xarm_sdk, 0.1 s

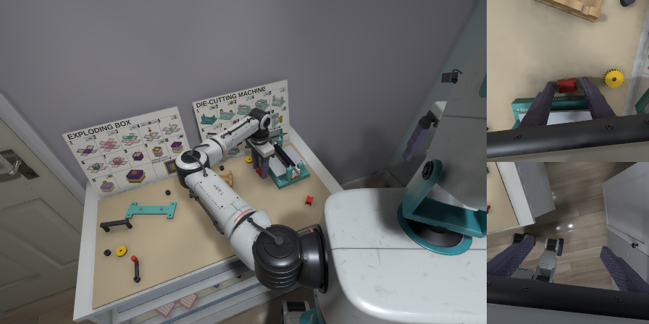R 380 -221 257, 0 0 -100, 2 -100 0, 128. L 530 270 25, 0 -1 -100, 85 53 -1, 53. Base. Camera -136 272 784, 68 6 -73, 3 -100 -6
right.set_servo_cartesian([379.8, -220.6, 256.5, -179.8, 0.2, 1.1])
right.set_gripper_position(850)
left.set_servo_cartesian([529.8, 269.6, 25.1, -179.6, 0.2, 122.1])
left.set_gripper_position(349)
base.move(0.0, 0.0, 0.0)

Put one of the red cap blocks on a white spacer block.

right.set_servo_cartesian([379.6, -220.6, 256.5, -179.8, 0.2, 1.1])
left.set_servo_cartesian([529.8, 269.9, 24.9, -179.9, 0.7, 122.1])
left.set_gripper_position(84)
